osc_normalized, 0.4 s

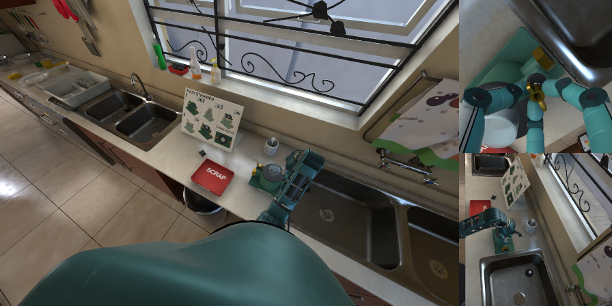R 539 -91 147, 0 0 -100, -98 -19 0, 14, tips 0 -14 152, 15 9 153, -11 7 153. Base. Camera 98 30 799, 55 24 -80, 40 -92 0

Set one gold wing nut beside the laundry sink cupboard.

[-0.297, 0.113, 0.098, -0.001, -0.004, 0.085, 1.00, 0.000, 0.030, -0.015, -0.033, -0.024, -0.022, 0.030, -0.019, -0.020, 0.000, 0.000, 0.000]
